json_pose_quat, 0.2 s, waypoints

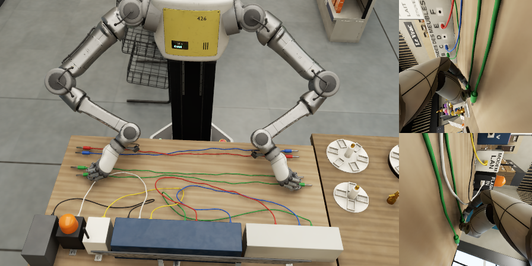R 576 -375 20, 1 -83 -56, 100 1 0, 0, tips 17 38 133, 23 61 134, 7 47 69, -11 45 61. L 579 443 14, 2 83 -56, -100 2 0, 0, tips 17 -39 133, 18 -63 133, 7 -47 69, -11 -45 61. Base. Camera 1385 49 1246, -65 0 -76, -3 100 3
{"right": {"position": [0.576, -0.375, 0.020], "rotation": [0.333, 0.622, 0.627, -0.330], "gripper": 0.000, "thumb": [0.017, 0.038, 0.133], "index": [0.023, 0.061, 0.134], "middle": [0.007, 0.047, 0.069], "ring": [-0.011, 0.045, 0.061]}, "left": {"position": [0.579, 0.443, 0.014], "rotation": [0.335, -0.619, 0.630, 0.328], "gripper": 0.000, "thumb": [0.017, -0.039, 0.133], "index": [0.018, -0.063, 0.133], "middle": [0.007, -0.047, 0.069], "ring": [-0.011, -0.045, 0.061]}, "base": [0.000, 0.000, 0.000]}

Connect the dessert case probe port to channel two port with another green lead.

{"right": {"position": [0.573, -0.370, 0.056], "rotation": [0.345, 0.600, 0.647, -0.319], "thumb": [0.018, 0.054, 0.127], "index": [0.020, 0.047, 0.128], "middle": [0.007, 0.048, 0.067], "ring": [-0.011, 0.047, 0.060]}, "left": {"position": [0.579, 0.443, 0.030], "rotation": [0.345, -0.599, 0.649, 0.317], "thumb": [0.018, -0.054, 0.128], "index": [0.020, -0.049, 0.128], "middle": [0.007, -0.048, 0.068], "ring": [-0.011, -0.047, 0.060]}}
